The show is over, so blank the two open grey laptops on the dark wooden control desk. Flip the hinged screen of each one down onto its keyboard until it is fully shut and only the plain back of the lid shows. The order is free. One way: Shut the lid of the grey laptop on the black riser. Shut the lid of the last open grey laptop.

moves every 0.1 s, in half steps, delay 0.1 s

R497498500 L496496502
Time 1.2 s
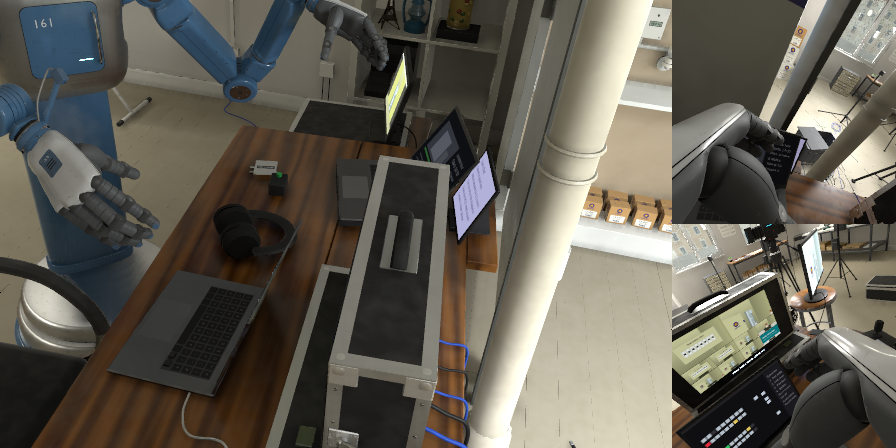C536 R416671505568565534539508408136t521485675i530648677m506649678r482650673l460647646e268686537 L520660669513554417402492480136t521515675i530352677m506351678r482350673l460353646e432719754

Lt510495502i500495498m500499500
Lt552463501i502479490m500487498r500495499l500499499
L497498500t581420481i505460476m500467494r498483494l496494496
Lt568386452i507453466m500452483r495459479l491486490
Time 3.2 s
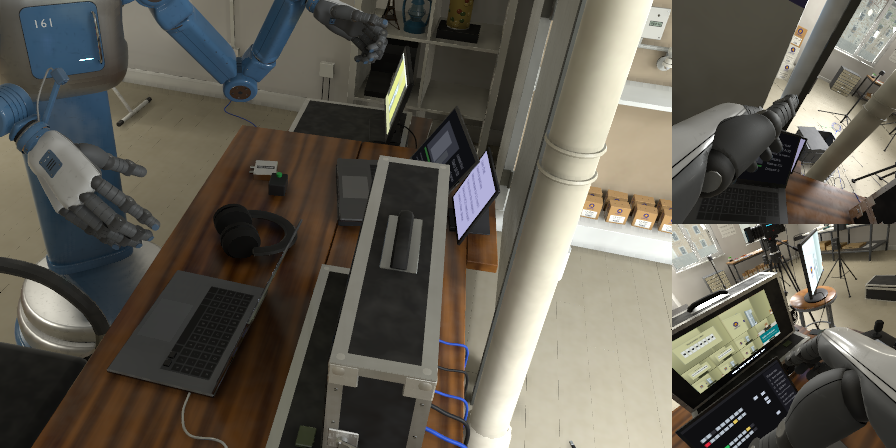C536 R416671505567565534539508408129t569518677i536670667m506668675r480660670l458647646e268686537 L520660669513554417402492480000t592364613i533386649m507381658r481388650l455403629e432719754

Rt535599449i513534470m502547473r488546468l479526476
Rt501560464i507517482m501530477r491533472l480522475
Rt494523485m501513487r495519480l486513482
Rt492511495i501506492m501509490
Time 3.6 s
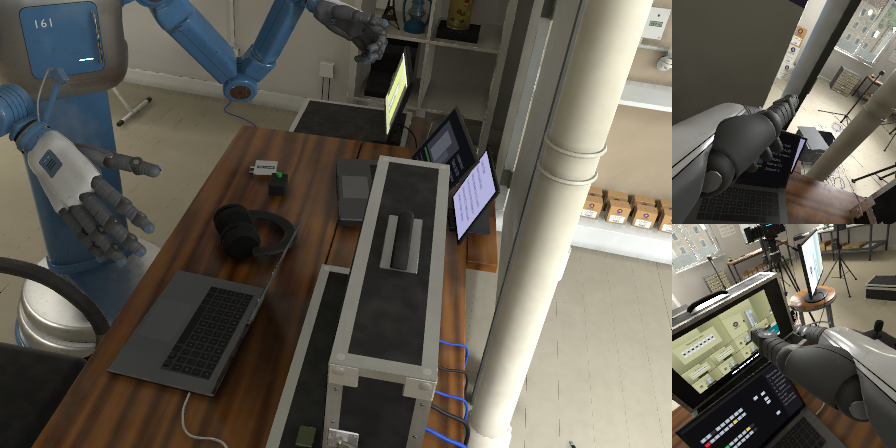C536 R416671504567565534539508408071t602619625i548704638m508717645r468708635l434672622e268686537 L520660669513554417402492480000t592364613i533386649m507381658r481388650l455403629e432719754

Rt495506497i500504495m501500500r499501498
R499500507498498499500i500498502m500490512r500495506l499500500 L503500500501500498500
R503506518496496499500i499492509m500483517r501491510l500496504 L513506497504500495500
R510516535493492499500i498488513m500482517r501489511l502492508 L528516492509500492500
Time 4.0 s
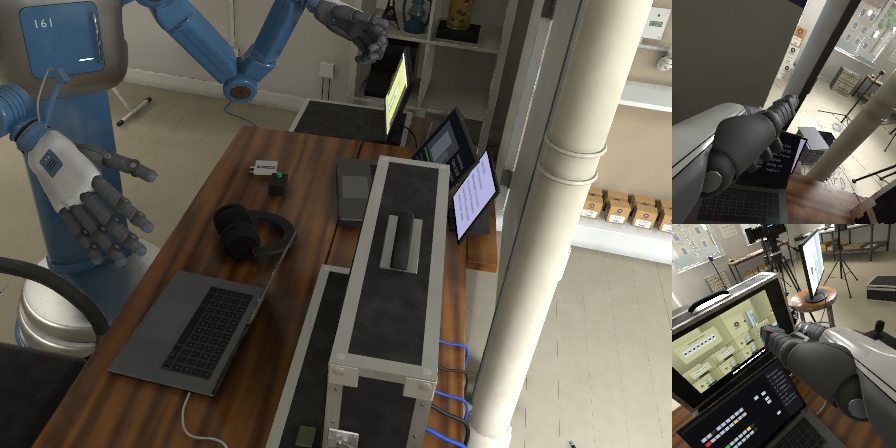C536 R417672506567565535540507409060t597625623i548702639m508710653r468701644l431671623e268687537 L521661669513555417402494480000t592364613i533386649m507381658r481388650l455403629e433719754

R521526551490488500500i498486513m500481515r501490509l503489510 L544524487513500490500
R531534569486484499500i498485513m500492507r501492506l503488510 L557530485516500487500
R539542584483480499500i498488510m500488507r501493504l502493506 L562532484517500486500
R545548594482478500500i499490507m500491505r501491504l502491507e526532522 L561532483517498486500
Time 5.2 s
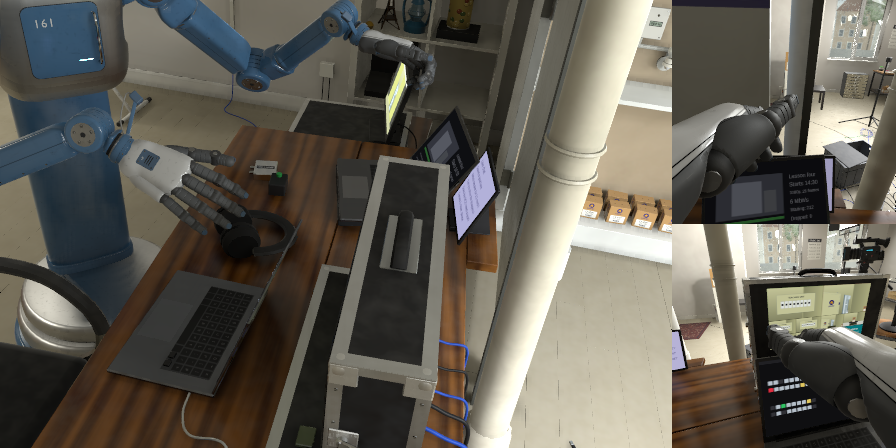C536 R443700555553578533574477436024t591630621i544671663m508679675r472675663l437648641e283701548 L559681659529575440404525485000t592364613i533386649m507381658r481388650l455403629e446709756

R550552590480478499500 L561528483516500484500
R551550589481478498500 L561530483516498484500
R553552587481478498500 L561532483516498484500
R552550584481478498500 L559532481517498486500
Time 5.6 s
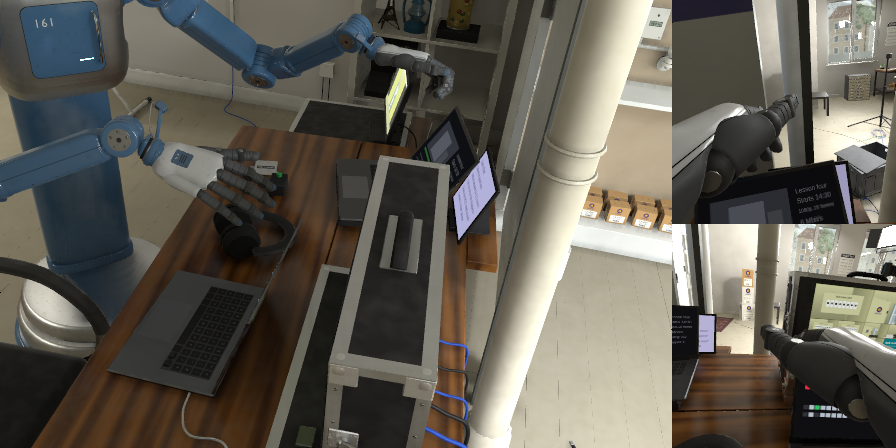C536 R454712573548583530583470453034t597624623i544674662m508685671r472675663l437648641e293703552 L573688656536578449407536489000t592364613i533386649m507381658r481388650l455403629e451705753

R554552586481478498500e564508526 L559532481517500486500
R555552584481478498500e564506529 L559532481517500483500
R556554583480478499500e568502530 L559534481517500483500
R558552581480478499500 L558536483517498483500
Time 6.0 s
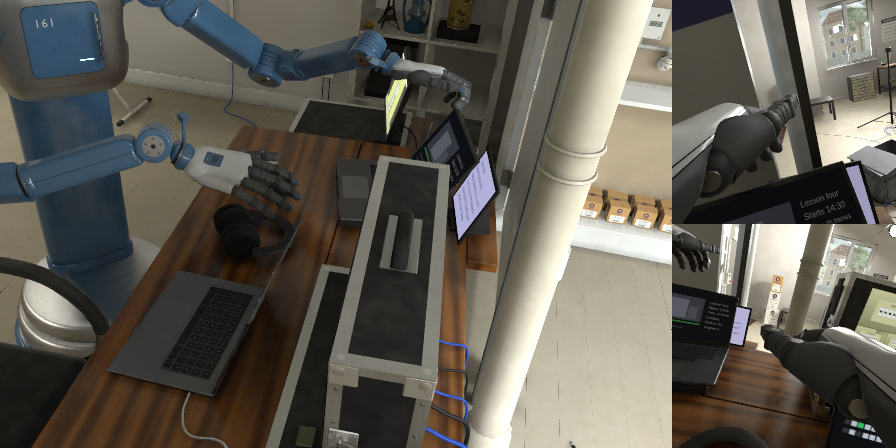C536 R466723590543586526589464471034t597624623i544674662m508685671r472675663l437648641e305703557 L586696652543580459411545495000t592364613i533386649m507381658r481388650l455403629e457702749

R558554581481478498500 L558536483516498484500
R557556578481480498500 L556538482516500484500
R559558577481480498500 L556538482517500486500e526496459
R561556576481478498500 L554540482517500486500e523500454
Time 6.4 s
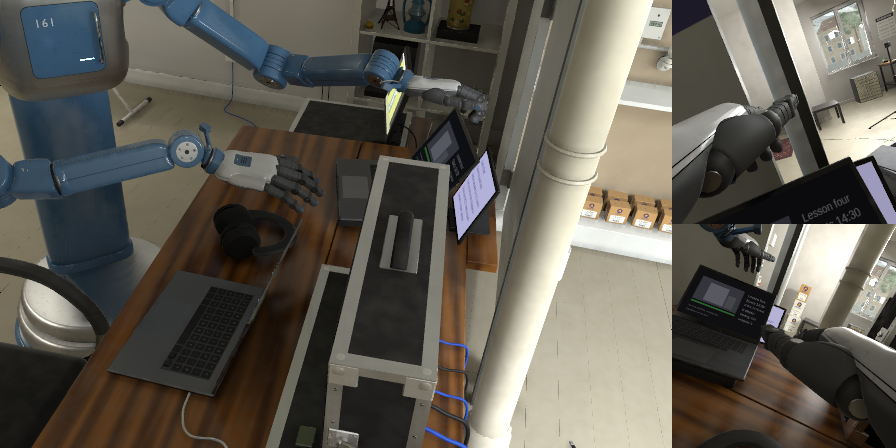C536 R478736606539590520592462491034t597624623i544674662m508685671r472675663l438648641e320701563 L599705649551580469416554501000t592364613i533386649m507381658r481388650l455403629e462701742

R563556575481478498500e592452524 L552540484516500484500e519504448
R562558572481478498500e597438523 L541536485514500486500e512508451
R562558569481480498500e598444539 L529526490509500489500e509508461
R557554563484482497500e589460552 L514512493505500494500e506508471
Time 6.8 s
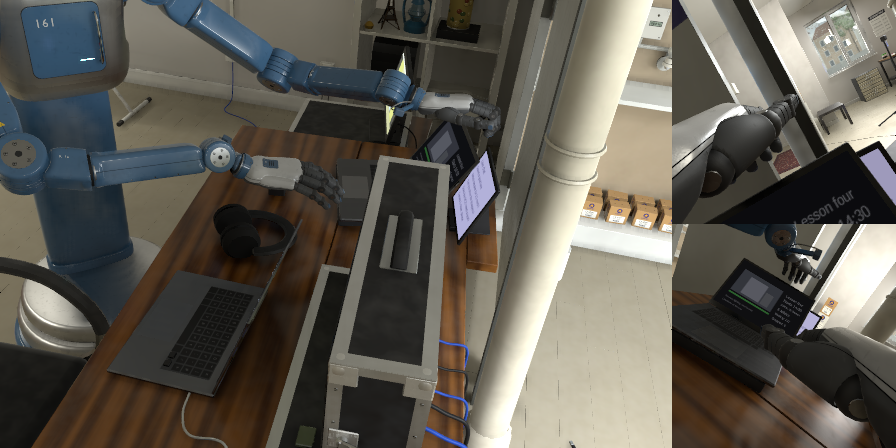C536 R491748620537592515592462511034t597624623i544674662m508685671r472675663l437648641e338691568 L608713646557579477420560507000t592364613i533386649m507381658r481388650l455403629e465701735

R551546555484484497500e579468558 L504500498501500496500e502504481
R538534539487488497500 Le502504488
R524522528493492496500
R511510512497496497500
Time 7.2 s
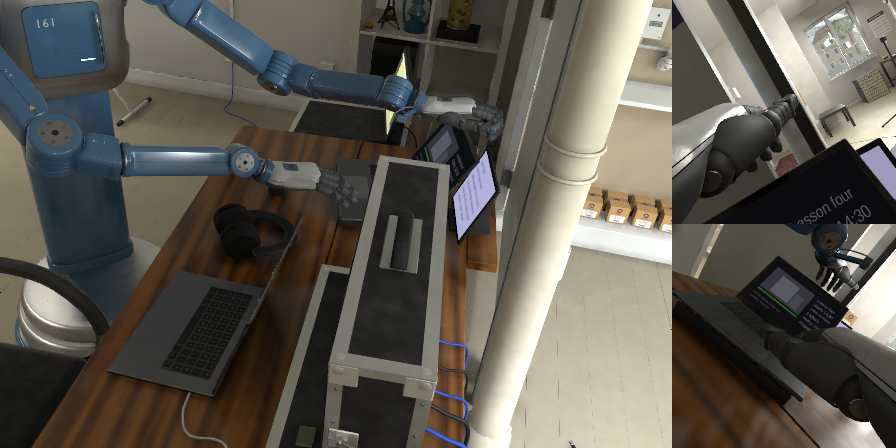C536 R500757629536593510590463523034t597624623i544674662m508685671r472675664l438648641e350686577 L609713646558578477421561507000t592364613i533386649m507381658r481388650l455403629e465702734

hold
R498496499 L496496499
hold
hold
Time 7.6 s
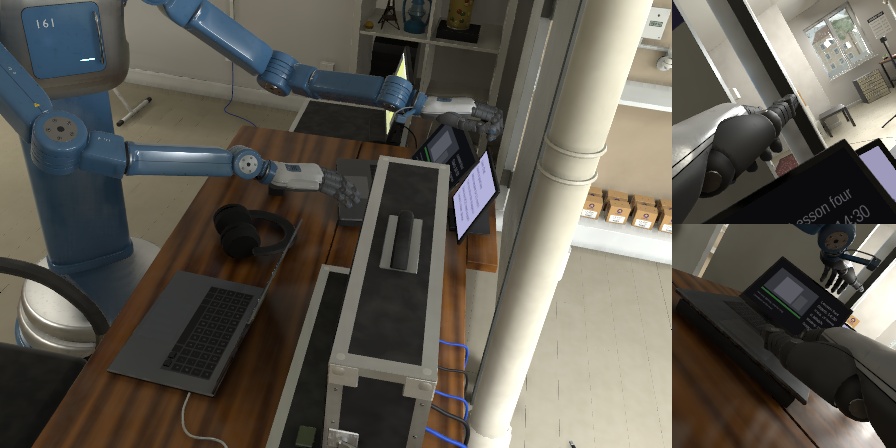C536 R501757629536593510589462524034t597624623i544674662m508685671r472675664l438648641e351686578 L609713646558578477421561507000t592364613i533386649m507381658r481388650l455403629e465702734

hold
hold
R494496501 L497494503
R493494502 L496492505
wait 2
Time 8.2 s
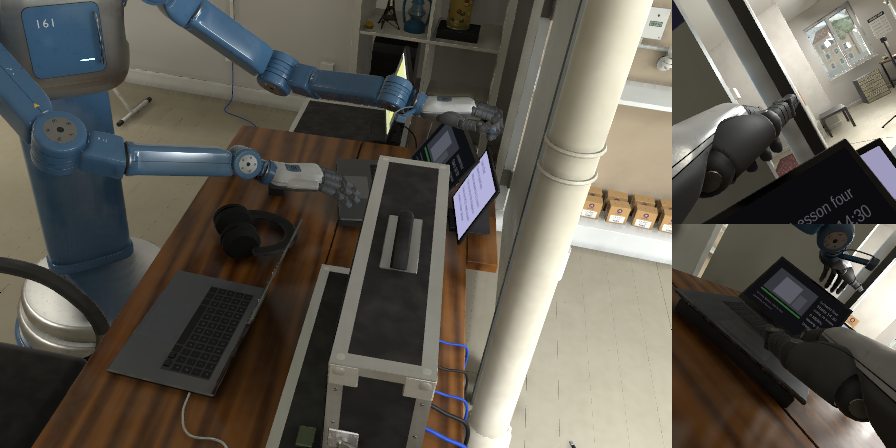C536 R500757629536593510589462524034t597624623i544674662m508685671r472675664l438648641e351686577 L609713646558578477421561507000t592364613i533386649m507381658r481388650l455403629e465702734

L497496500
hold
hold
R496506499
R494516498
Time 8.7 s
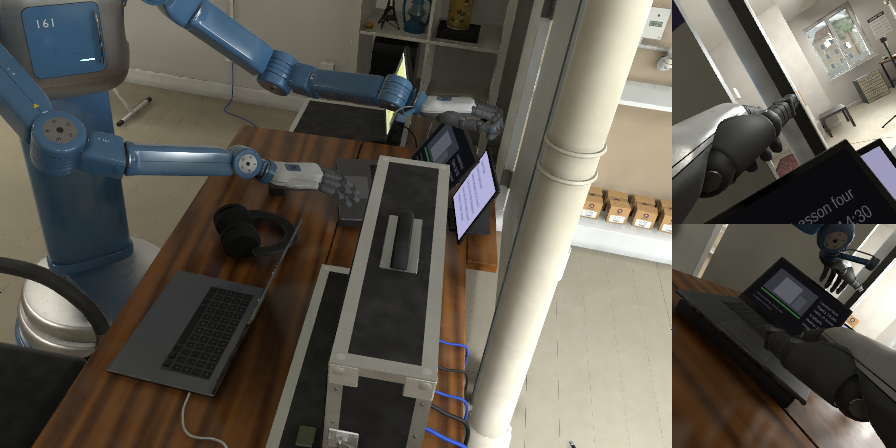C536 R500757629536593510589462524034t597624623i544674662m508685671r472675663l438648641e351686577 L609713646558578477421561507000t592364613i533386649m507381658r481388650l455403629e465702734

R494532498
R495542496 L497498500
R495544496 L496508499
R496536499499500502500 L493522496
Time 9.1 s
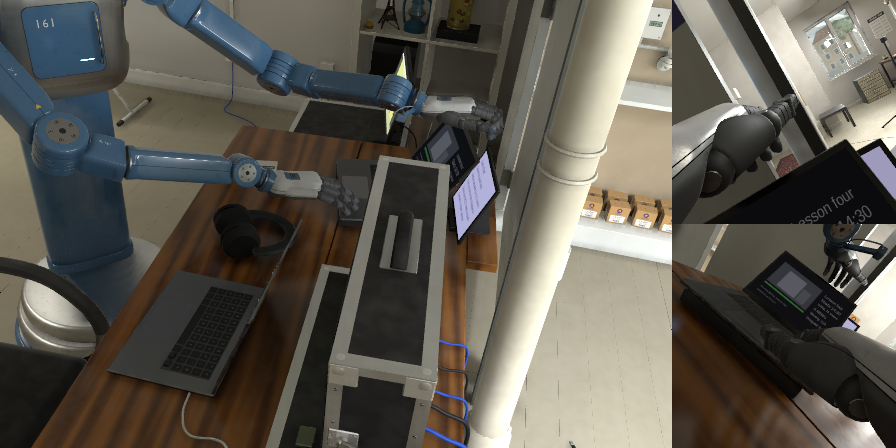C536 R500765628536593510590462524034t597624623i544674662m508685671r472675664l438648641e351688580 L609713646558578477421561507000t592364613i533386649m507381658r481388650l455403629e465702734

R489528501498500506500 L485542496
R483522499497500510500 L480554496
R478524495495500512500m500497502e511488506 L470550496500498500500
R478526495495500512500i500498501m500494505e511492509 L464534496
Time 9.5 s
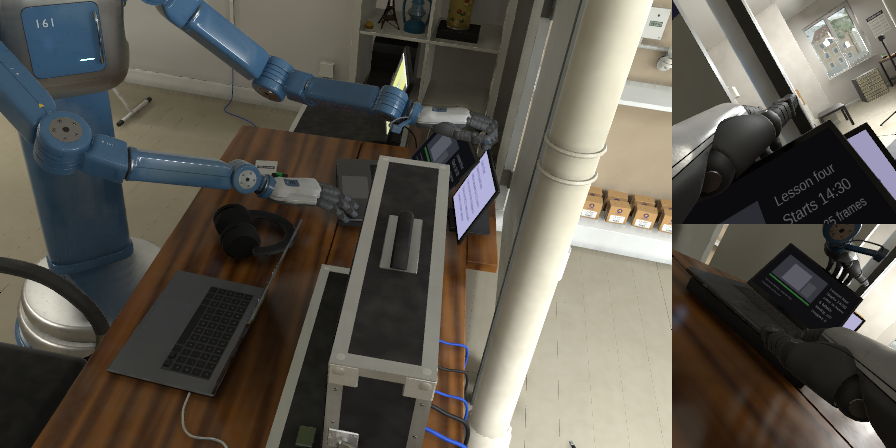C536 R499769628534594509590465525040t597624623i544678660m508693666r472679661l438648641e352688580 L606723645558578477421561507000t592364613i533386649m507381658r481388650l455403629e460708732

R481524498i500495502m500491507r500495503e512492510 L463510498500500500500
Ri500493504m500487509r500492505e518484510 L463490501502502501500
Ri500491505m500484510r501490506 L453472500502504501500e496492536
R487518500499502514500i500491505m500483510r501490506 L438464500502506501500l500502500
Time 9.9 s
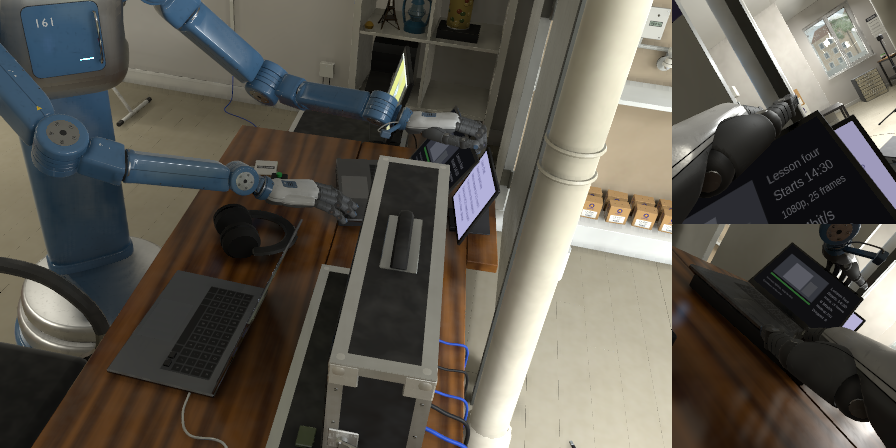C536 R498769628536593508590463525040t597624623i544678660m508694667r471679661l438648641e350690580 L599724646557579476421560508000t592364613i533385649m507381658r481388650l454400630e456710736

Ri500491505m499482510r501490506 L413460498502508501500
Rm499482510r500491506 L398462499502508501500l501505499
R489524501m499482510r500491505 L390470498502508501500i500504499
Rm499482509 L388480498502508501500l501505498e455512548
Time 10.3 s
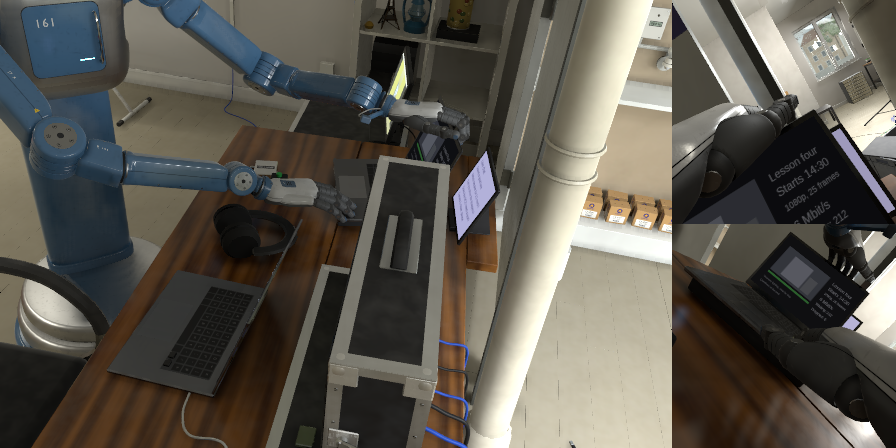C536 R498769628537592509589462525036t597624623i545673662m509689669r472675664l438648641e349691580 L581717646554580473420558513000t592364613i532382650m507381658r481388650l455401630e451709749

Ri499495503m498482509 L386492497502508501500i501506498l501505498e451512547
R490526500i499496502m498482509 L388502498502510501500i501507498e446512546
L388514498502510501500i501508498e443514544
R488526498i499497502m498482509 L389526499502512501500i501508498
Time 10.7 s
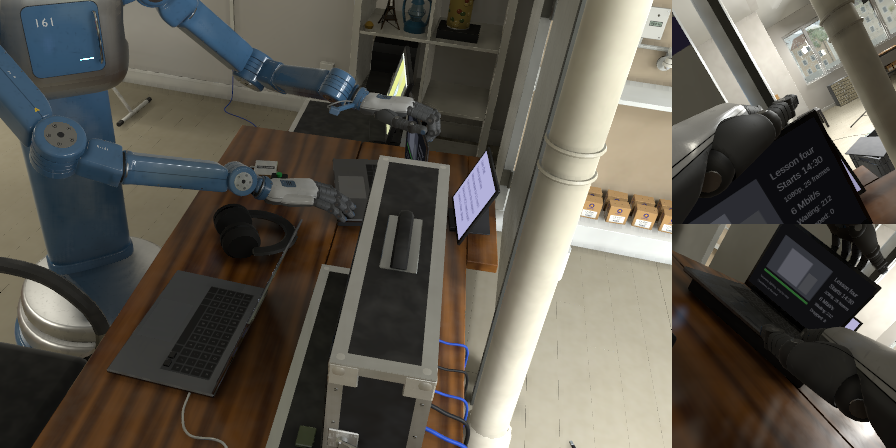C536 R498769628537592509589462525034t597624623i544672663m508688670r471674664l438648641e349690580 L560716645551581470420557519000t592364613i533382650m507381658r481388650l455403629e441710759

Rr501494503 L392540499503512503500i500509498
Ri499498502m499481509 L399552500503512503500i500510498
Ri499498501m499481510r501495503 L409562500502510504500
R491524498m499480510 L422568500502510504500i500511498l500499500
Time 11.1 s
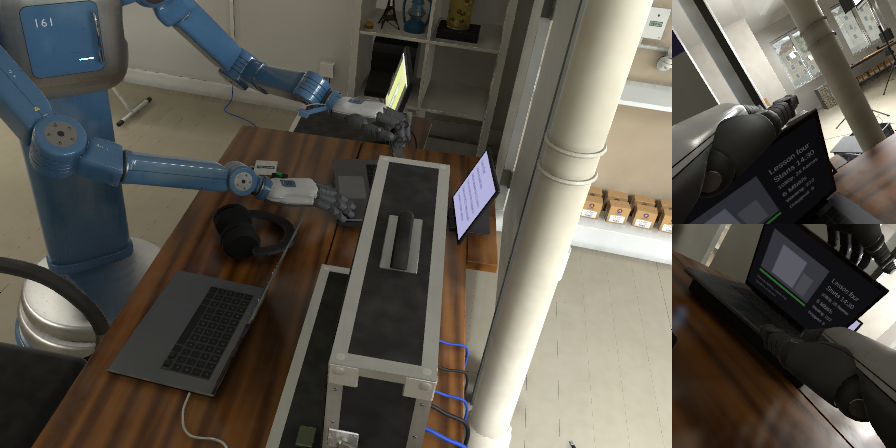C536 R498769628537593509589462525035t597624623i544673663m508688670r471674664l438648641e350690580 L541724646548582467421556525000t592364613i533382649m507381658r481388650l456405628e428714765

R498504499498502512500 L438566500502510504500i499511498l499498501e456506526
R505480497502502504500i500498501m499479510 L448564501502510504500i499512498l499498501
R492474472502502504500m499481509 L459560503503508505500l500498501
R466474441i501502499m499487506r500502498 L462558502505508504500i500511499l500499500
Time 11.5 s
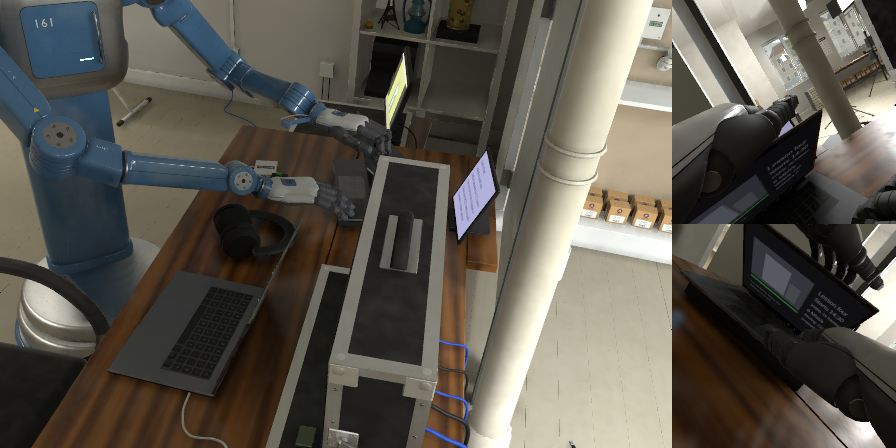C536 R499766626539592510588460525027t597624623i543671663m508673677r472669667l438648641e348690578 L531735646544582465422555529000t592364613i533385648m507381658r481388650l455403629e419716769

R443478415i500503499m499496502r500505497 L466554503503508503500
R434478404i500502499m500501500 L469558503502508504500
R434472404m500512495 L473560504502508504500i499509500
R437464407m501515493 L476562504505506504500
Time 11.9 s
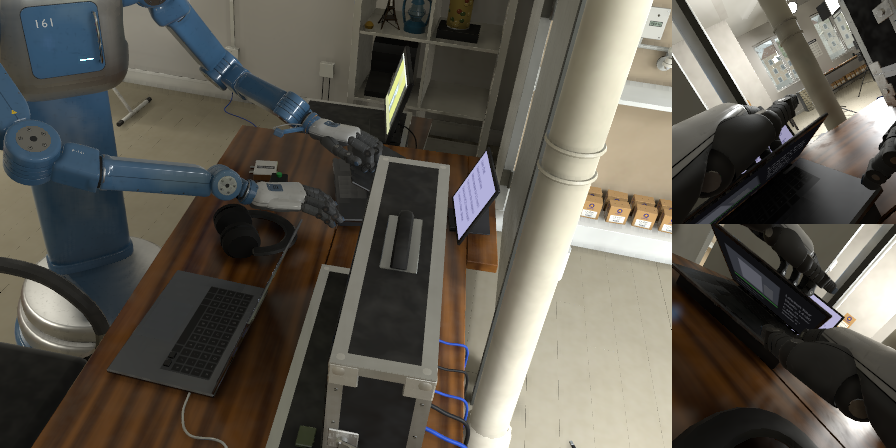C536 R487761608537592509589462524028t597624623i544673662m507673678r472674664l438648641e337685562 L526743645542583463423554534000t592364613i533388648m507381658r481388650l455403629e414717771

R442450413m501512493e462414417 L479562506505506504500i499507500
R445442419e474396422 L484562507503506505500i499506501
R459444440e483402439 L485558509502506504500
R471456463 L486556507503506503500i499504501
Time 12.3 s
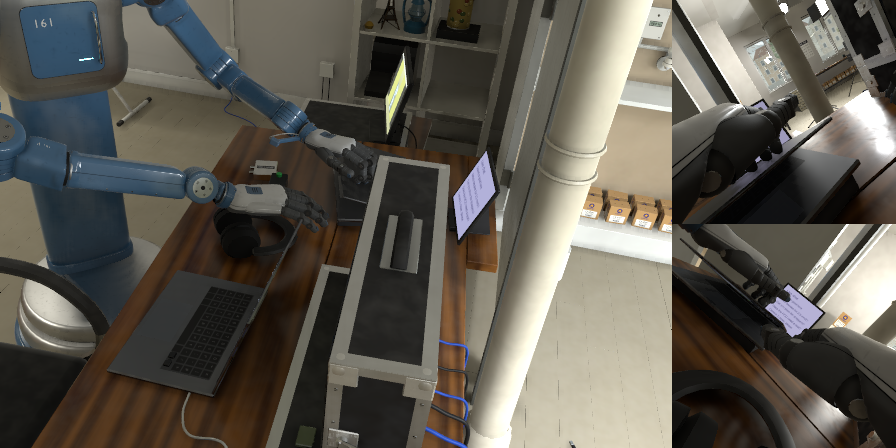C536 R477751592537592509589462524034t597624623i544673662m508685671r472674664l438648641e329671547 L522753646540584462424553537000t592364613i532389649m507380658r481388650l455403629e411717772

R486474486 L492550506505504504500
R494486495 L495542506503504505500i500502500
R497496500 L496538505i501500500r500502501
L497536503i501499500m500503501
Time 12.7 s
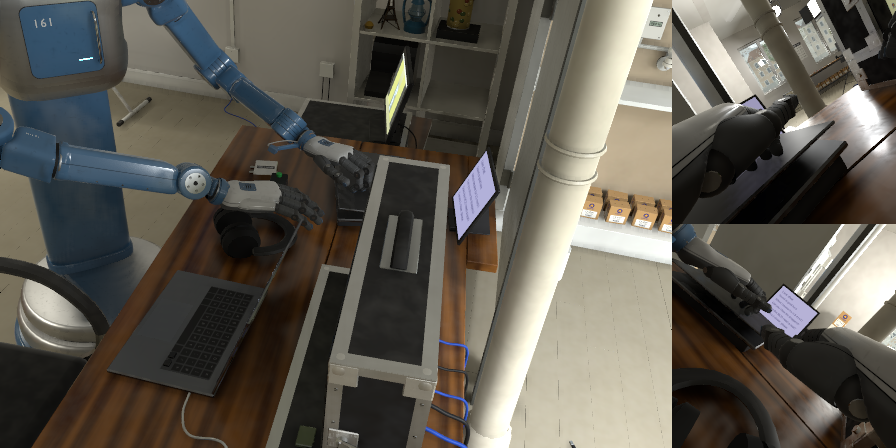C536 R475748590536593509590463524034t597624623i544673662m508685671r472674664l438648641e328665545 L521759647539584462426553541000t592364613i532392649m507379657r481387649l455403629e410717772

L499536502i500495500r500503502
L499534502i500495500
L499532502m500503501
L499528502
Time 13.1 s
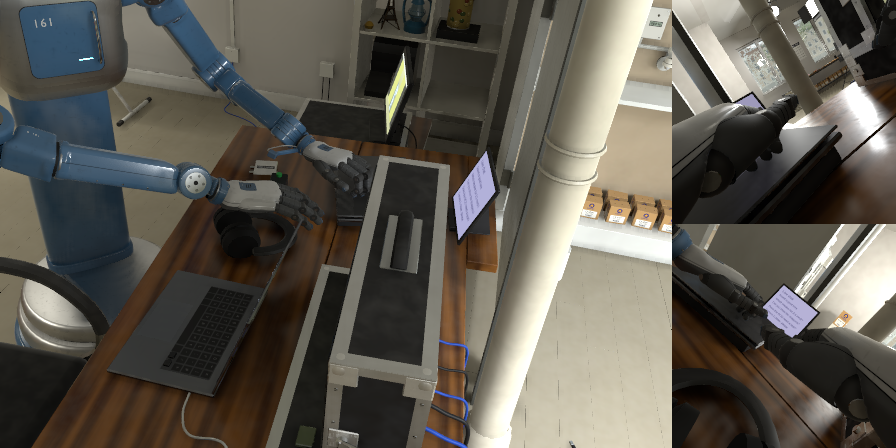C536 R475748590536593509590463524034t597624623i544673662m508685671r472674664l438648641e328665544 L521762647540584463426553541000t592364613i533387649m507380657r481388649l455403629e408719771

Lm499503501
Lr500503502
L500526503
Lm499504501r500503503
hold
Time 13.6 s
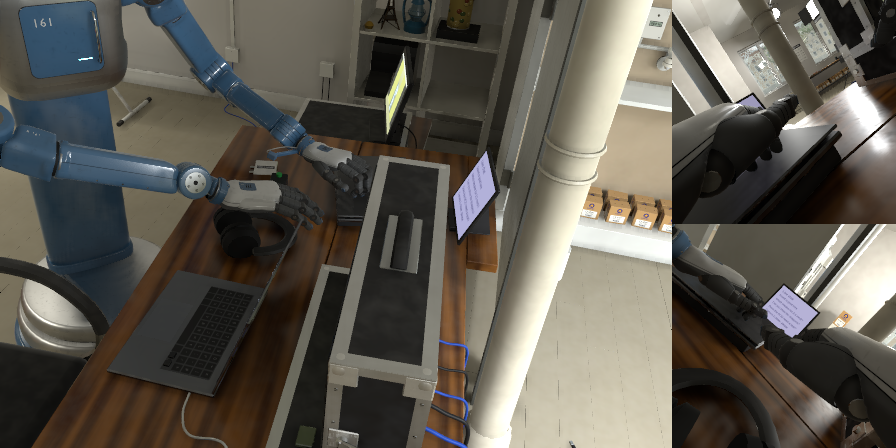C536 R475748590536593509590463524034t597624623i544673662m508685671r472674664l438648641e329665545 L521762646541583463427554541000t592364613i533386649m507380657r481388649l455403629e407720770

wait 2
R502500501
Lm499504502
Lr500503503
hold
Lr500503503
hold
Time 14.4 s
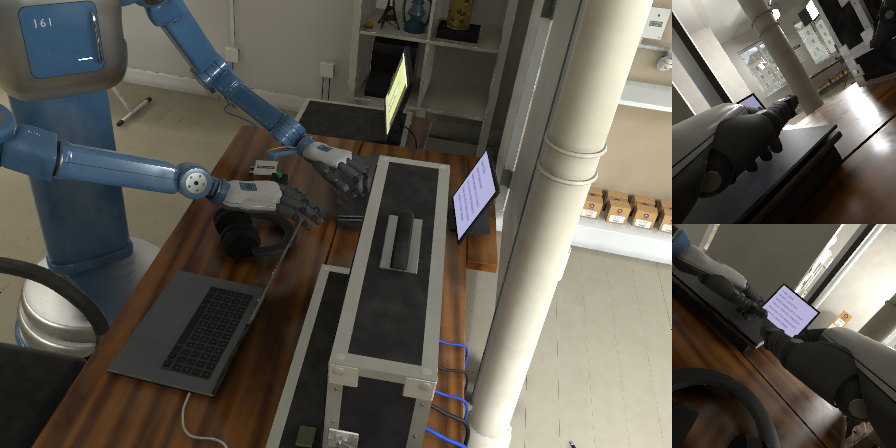C536 R475748590536593509590463524034t597624623i544673662m508685671r472674664l438648641e329665545 L521762646541583463427554541000t592364613i533386649m507380658r481389650l455403629e407720770

Rt500501500i500502499m500501500 Lm500504501
Rt498506496i499509494m500505497r500502499
Rt494512491i496515490m499516490r500511493l500505498
Rt489517487i495521483m499518487r502520486l502513491 L497528503r500502503
Rt486515489i495515487m498521482r503523481l505518488
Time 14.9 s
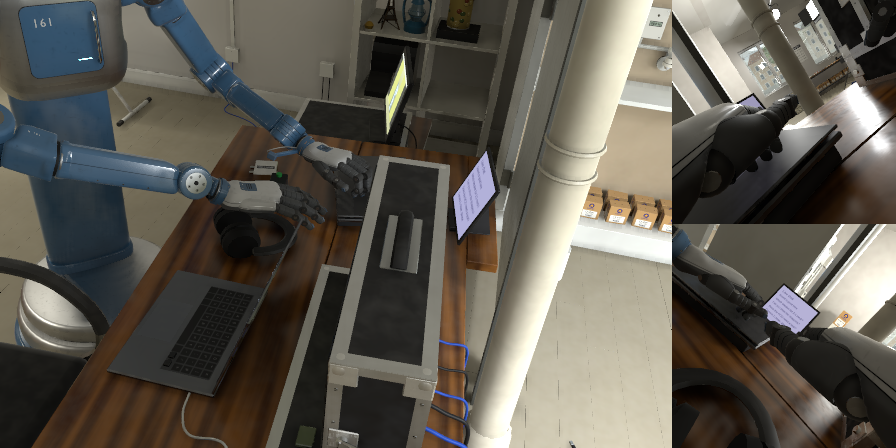C536 R475748590536593509590463524038t592637613i540690651m507701662r473686656l438654638e329665545 L521762647541583463427554541000t592364613i533386649m507380658r481389650l455403629e407720770

Rt487510494i498513487m499513488r503517484l505519484
Ri500508492m499511488r501511489l504511490
Ri500502498m500505494
Rt502499500i498479515m500491507r500498502l501500500 Lm499505500
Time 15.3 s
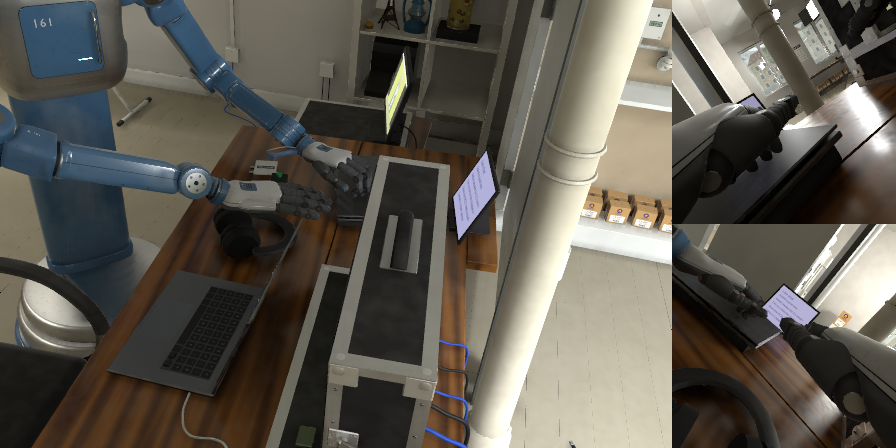C536 R475748590536593509590463524042t579647607i538703638m506717646r475705639l444673623e329665545 L521762647541583463427554541000t592364613i533386649m507380658r481388650l455403629e407720770

Rt507495502i496446521m500456524r502474518l502489509
Rt506495503i496427509m501430517r504440522l506463518
Rt508494503i497444493m501429498r505426510l509441510
Rt508495501i499469490m500455491r504444495l508445497
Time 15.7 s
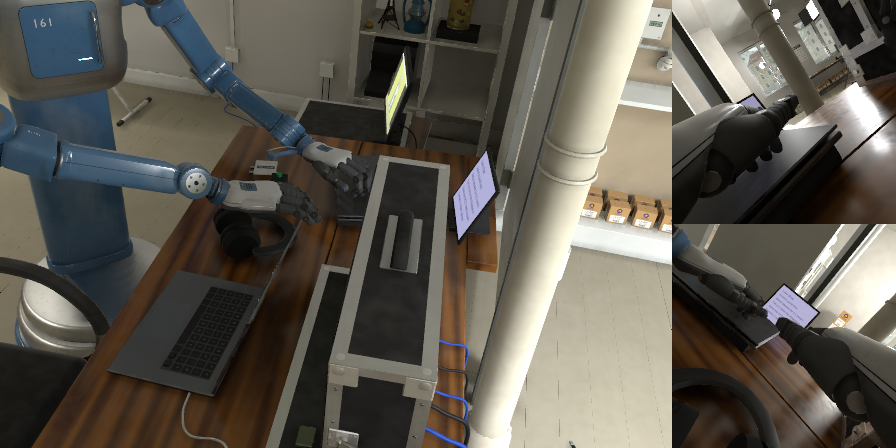C536 R475748590536593509590463524000t586641610i533625654m507643665r479642662l451631641e329665545 L521762647541583463427554541000t592364613i533386649m507380658r481388650l455403629e407720770

Rm500480496r502469488
Rt502496503m500490498
Rr500495497l501495496 Lm499505499
R497494497 L499514502e530482511
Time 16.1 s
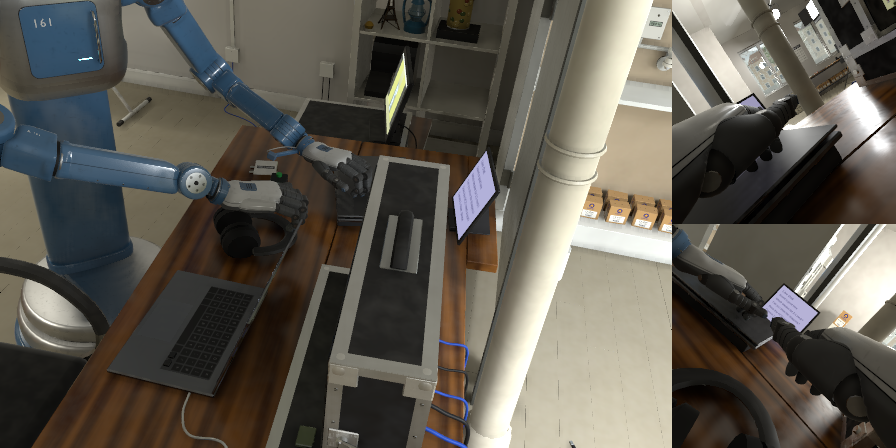C536 R475748590536593509590463524000t591636613i533614649m507620658r481612650l455600631e329665545 L521762647541583463427554541000t592364613i533386649m507380658r481388650l455403629e407720770

R494484492501502498500 L499488502e539472522
R487468484503504497500 L496470502m500504500
R479452472504504495500 L486468499m501499500r500502500
R474436466505506494500 L465472495497502503500m501496500r500499498
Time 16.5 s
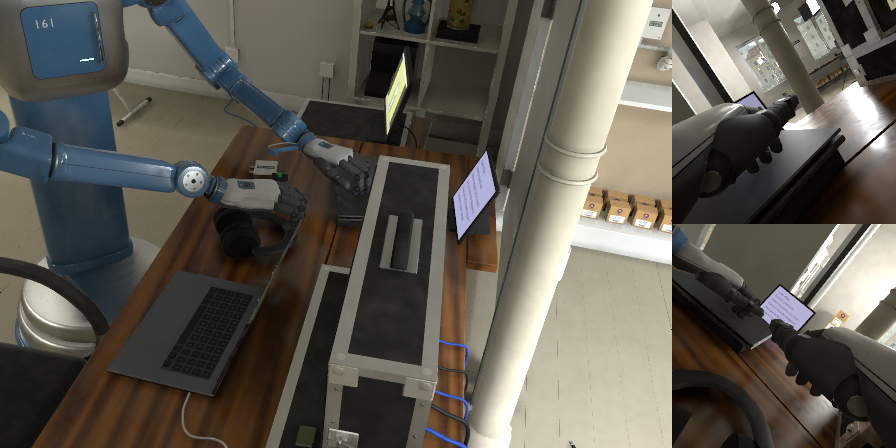C536 R474743587538592510589461522000t591635613i533614649m507619658r481611650l455598629e324665542 L521758647538585463424551540000t592364613i533386649m506385657r481391653l455403629e411716773

R473432460505508494500 L442478491r500498498
R478434461505508494500 L423472483
R486434457505506494500 L408466473500502500500r500499499e456512500
R490436456505506494500 L399466466e454514496
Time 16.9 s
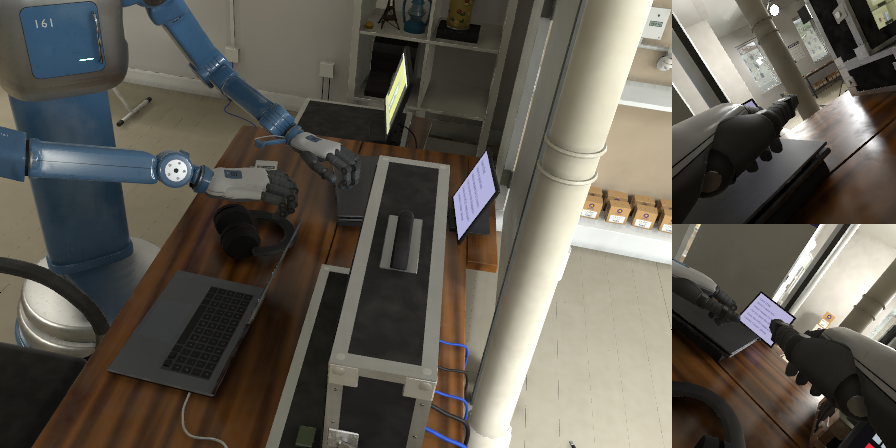C536 R470729578542590511589456516000t591635613i533614649m507619658r481611650l455598629e315663536 L506753644537585462425551541000t592364613i533386649m507381657r481389651l455403629e402718774

R493438452505506494500 L398464460500504500500
R495440452505506494500 L399464453
R500440446504508493500 L400464449
R506444445505508494500 L402466443500504500500
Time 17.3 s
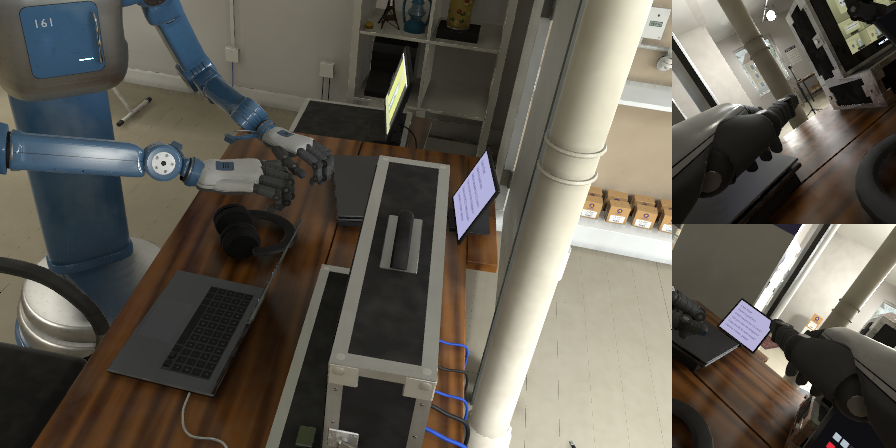C536 R470717568547587511587452510000t591635613i533614649m507619658r481611650l455598629e310656533 L486746635537584461425552542000t592364613i533386649m507381657r481389650l455403629e391723771

R510452441505508494500 L405468440e465532458
R517454436504508493500 L407470437499504502500e468534451
R521464437504506493500e519442495 L409472431499504502500e466538441
R528472435504506493500e533430501 L409476428e464538434
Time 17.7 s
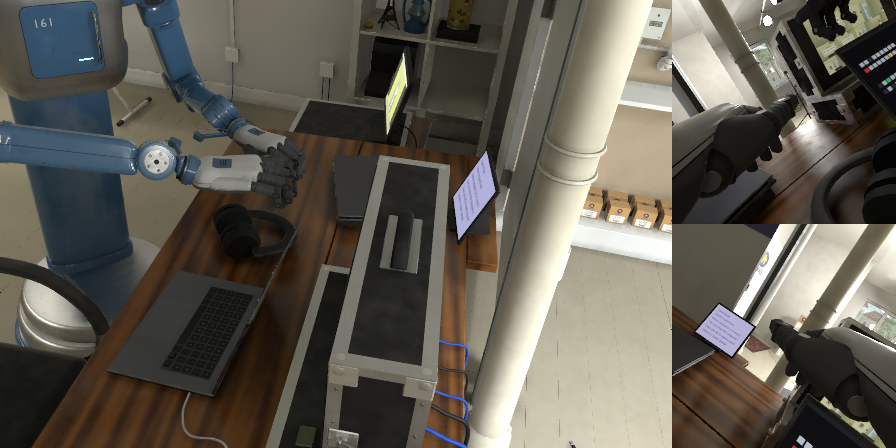C536 R473708556552585512585448504000t591635613i533614649m507619658r481611650l455598629e311648531 L468740622536584460426552543000t592364613i533386649m507381657r481389650l455403629e381730761

R532482433505508494500 L413476423498504499500e482534436
R535496436505508494500 L414480422e509530442
R538504435504508493500 L417482419499504502500e539526444
R541510438502508494500 L419486415499504502500e548524438
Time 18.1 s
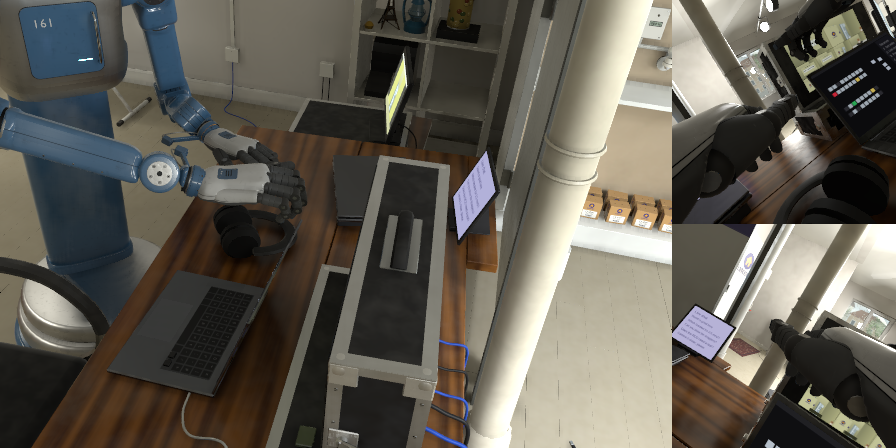C536 R481707542556582513583444498000t591635613i533614649m507619658r481611650l455598629e320635533 L451736607537584460427553543000t592364613i533386649m507381657r481389650l455403629e379736749

R541520441502508494500 L422494415500506500500e544526430
R538524451502508494500 L425500412e536526421
R526522465501508496500 L427506409499504502500e539524415
R515512481 L430510406499504502500e553518414
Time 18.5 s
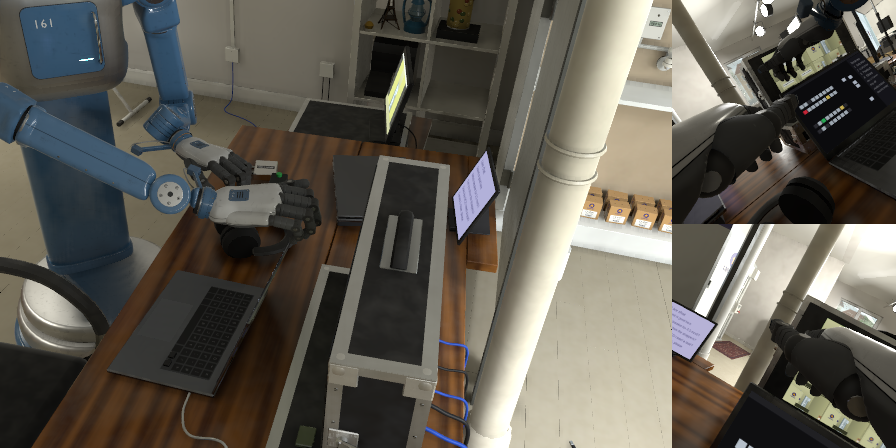C536 R489711532559579513580441493000t591635613i533614649m507619658r481611650l455598629e330634539 L436736589537583459428553544000t592364613i533386649m507381657r481389650l455403629e385741734

R504506493 L434518407e558516413
L438528408500506500500e557512412
L446540409e560506415
L453552412e545504420
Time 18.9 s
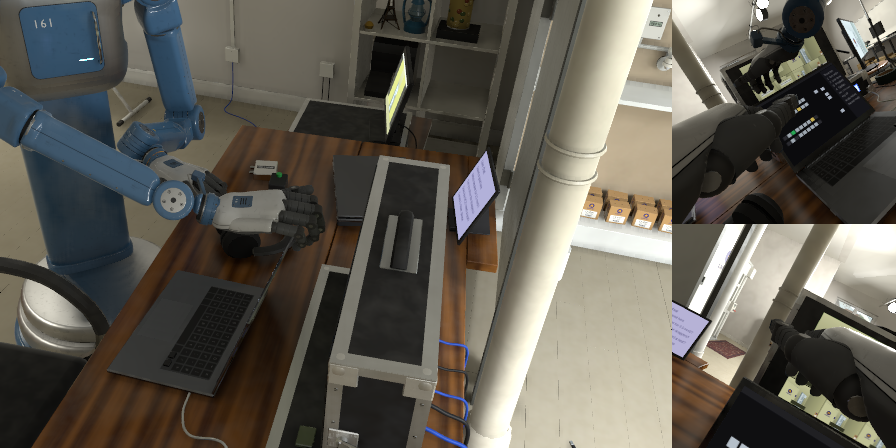C536 R490712530560579512580441492000t591635613i533614649m507619658r481611650l455598629e331636539 L423742570536583458429554546000t592364613i533386649m507381657r481389650l455403629e395743716

L462562414499504502500e548498423
L469570425e535498436
L480568439499504502500e525496451
R497498503501500498500 L486558457499504502500e525496463
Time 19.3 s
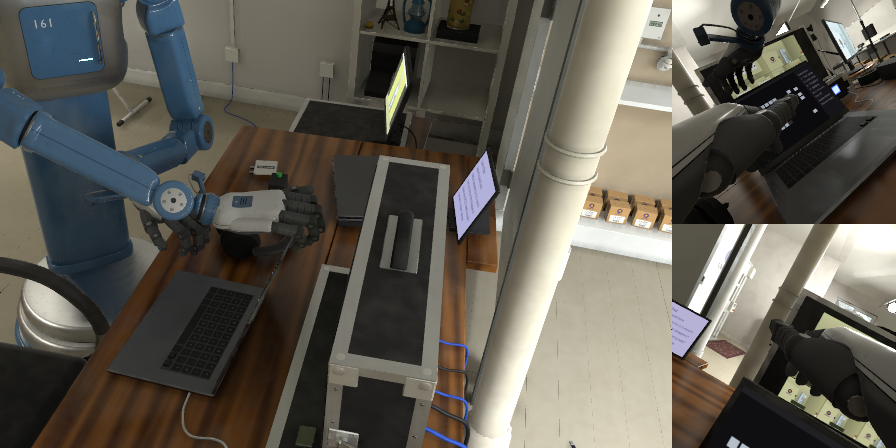C536 R490712530560579512580441492000t591635613i533614649m507619658r481611650l455598629e331636539 L417755555536583458430554547000t592364613i533386649m507381657r481389650l455403629e401743703

R496496505 L494540472e533494473
L499524486e530494483
hold
R496498502 L499502502
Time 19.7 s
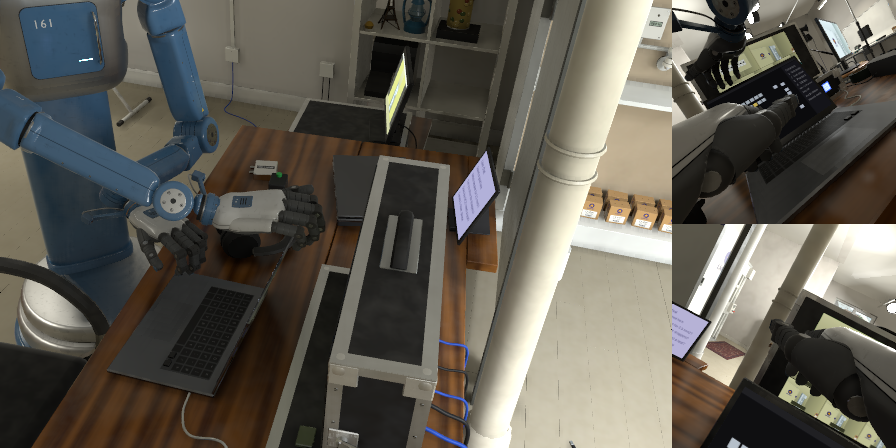C536 R490712530560579512580440492000t591635613i533614649m507619658r481611650l455598629e331636539 L416761551535583457430554547000t592364613i533386649m507381657r481389650l455403629e405742700

hold
hold
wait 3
R495496503 L498500499
hold
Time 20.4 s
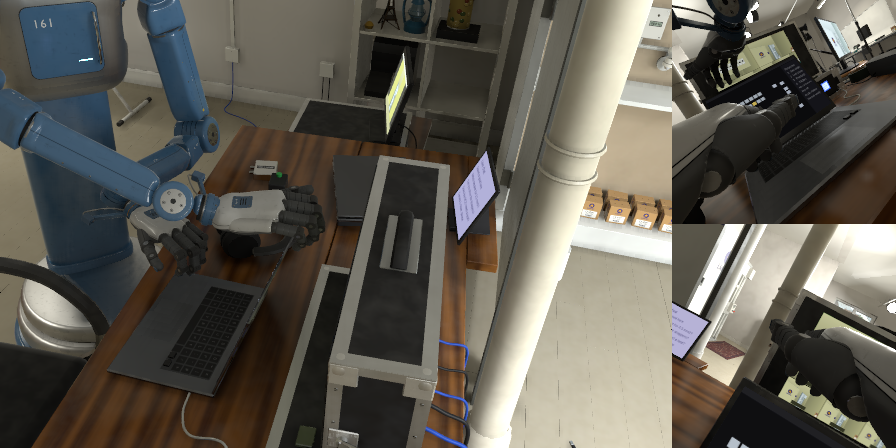C536 R490712530560579512580440492000t591635613i533614649m507619658r481611650l455598629e331636539 L416761551535583457430554547000t592364613i533386649m507381657r481389650l455403629e406742700

hold
hold
L497506503
L498518506
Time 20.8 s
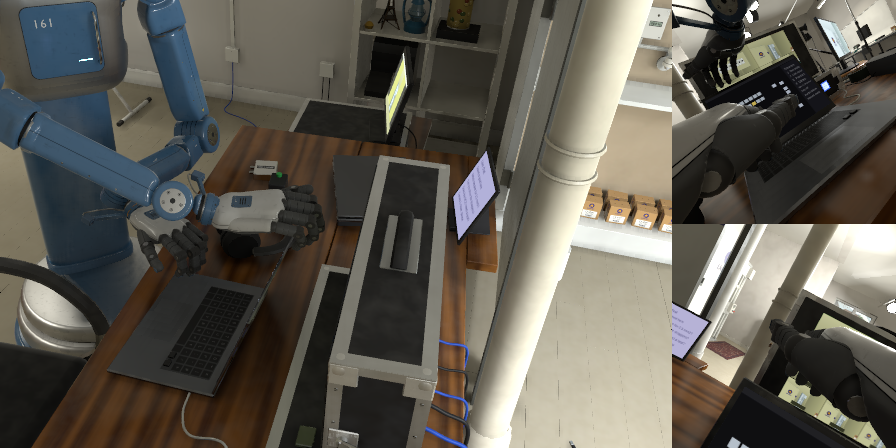C536 R490711530560579512580440492000t591635613i533614649m507619658r481611650l455598629e331636539 L417762551535583457430554547000t592364613i533386649m507381657r481389650l455403629e405742700

L498534506
R496500502 L498546506
R497512503 L498546506
R497526503 L496538505e504500501
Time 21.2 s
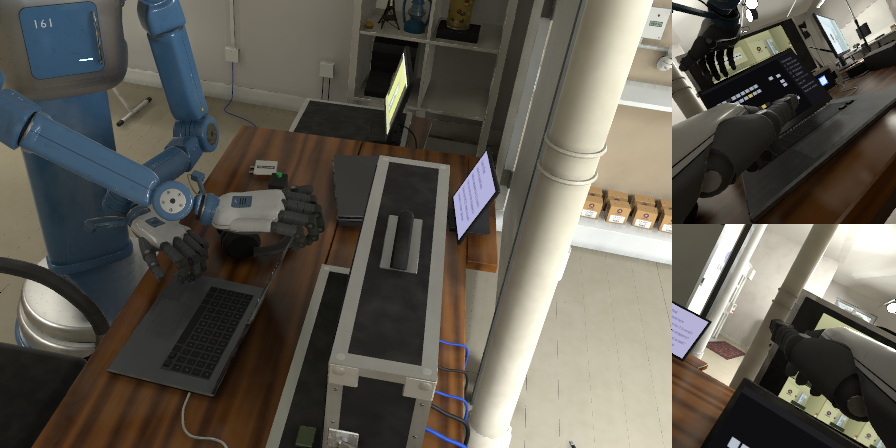C536 R490712530560579512580440492000t591635613i533614649m507619658r481611650l455598629e331637539 L416771552535583457430554547000t592364613i533386649m507381657r481389650l455403629e404742702

R495546506 L496530505502500501500
R492556506 L493528505505502504500
R482556509 L491530508506502508500m500500501
R475540508498500499500 L491534508507500511500r500504502
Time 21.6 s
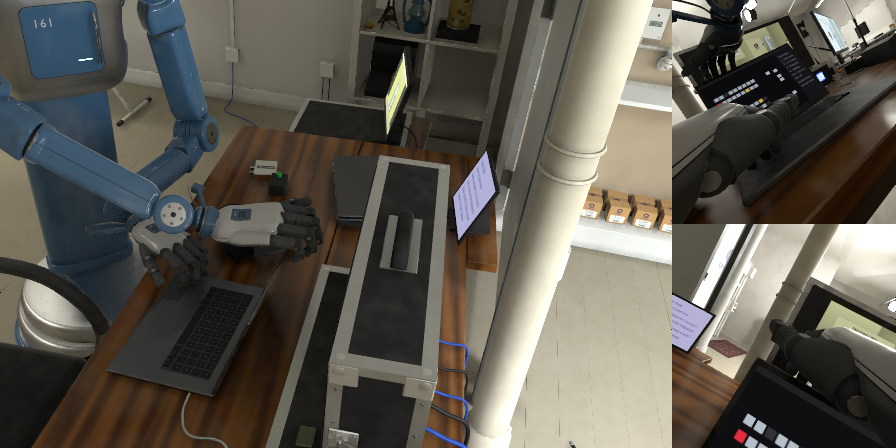C536 R488723532560579512580440492000t591635613i533614649m507619658r481611650l455598629e331645541 L416773553535584458431553548000t592364613i533386649m507377656r481384649l455403629e405742702

R464516506 Lm500505502
R458494510500498500500
R448480509502496501500 Lm500508502r499508502
R433478515500492503500 Lm500509502r499510502
